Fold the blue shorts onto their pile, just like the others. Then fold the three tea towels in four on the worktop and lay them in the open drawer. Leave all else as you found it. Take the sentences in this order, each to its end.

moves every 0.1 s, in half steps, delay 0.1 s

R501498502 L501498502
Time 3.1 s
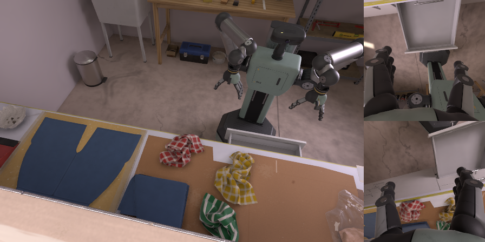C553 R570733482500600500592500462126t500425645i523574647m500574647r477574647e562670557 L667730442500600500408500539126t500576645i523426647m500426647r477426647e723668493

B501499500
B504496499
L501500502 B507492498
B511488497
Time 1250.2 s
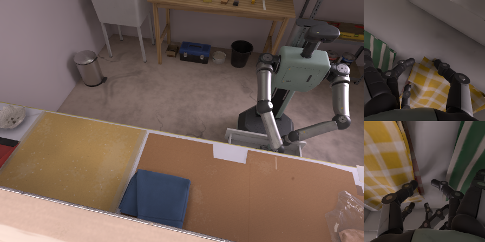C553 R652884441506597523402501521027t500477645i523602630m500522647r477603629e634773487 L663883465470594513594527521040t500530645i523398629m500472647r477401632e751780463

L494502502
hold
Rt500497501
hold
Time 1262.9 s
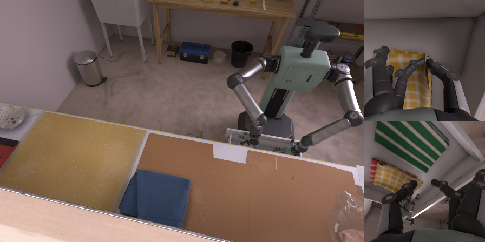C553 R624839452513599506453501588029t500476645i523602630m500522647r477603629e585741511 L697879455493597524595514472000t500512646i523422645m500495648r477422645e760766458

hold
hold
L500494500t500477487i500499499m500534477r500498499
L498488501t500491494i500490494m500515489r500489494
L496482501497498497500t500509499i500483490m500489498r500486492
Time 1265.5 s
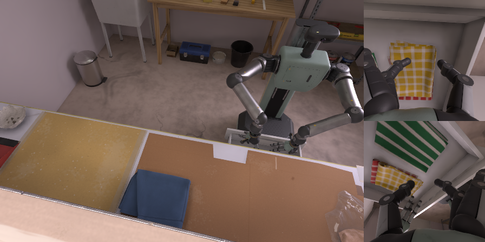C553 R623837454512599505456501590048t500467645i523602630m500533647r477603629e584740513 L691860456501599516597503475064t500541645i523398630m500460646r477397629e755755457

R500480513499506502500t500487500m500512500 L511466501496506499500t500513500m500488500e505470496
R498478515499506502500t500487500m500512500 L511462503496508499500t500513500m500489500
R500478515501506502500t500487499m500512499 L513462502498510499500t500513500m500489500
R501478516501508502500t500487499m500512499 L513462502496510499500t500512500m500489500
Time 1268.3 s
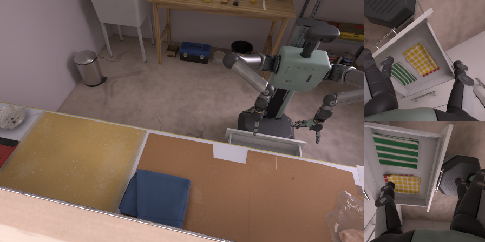C553 R625809479501600500502500600126t500424645i523602630m500574647r477603629e577717533 L712811460500600500564500423126t500575645i523398629m500426647r477397629e781712468

R503492510 L507488504500504500500
R502494506498502501500 L505490503498504501500
R501496504
L502498501
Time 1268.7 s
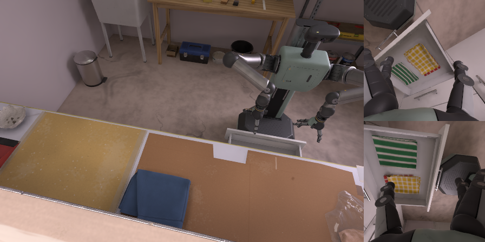C553 R625808480500600499504501600126t500424645i523602630m500574647r477603629e577717534 L713809461499600500561500421126t500575645i523398629m500426647r477397629e783712469

hold
hold
hold
hold
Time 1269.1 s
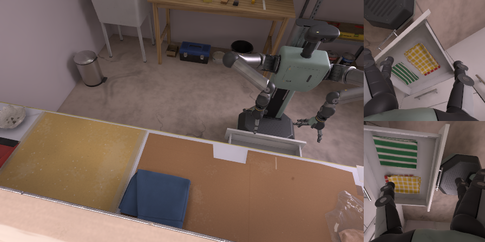C553 R625808480500600499504501600126t500424645i523602630m500574647r477603629e577717534 L713809461499600500561500421126t500575645i523398629m500426647r477397629e783712469

hold
hold
hold
hold
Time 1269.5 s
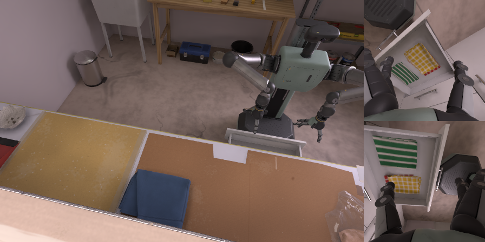C553 R625808480500600499504501600126t500424645i523602630m500574647r477603629e577717534 L713809461499600500561500421126t500575645i523398629m500426647r477397629e783712469

done
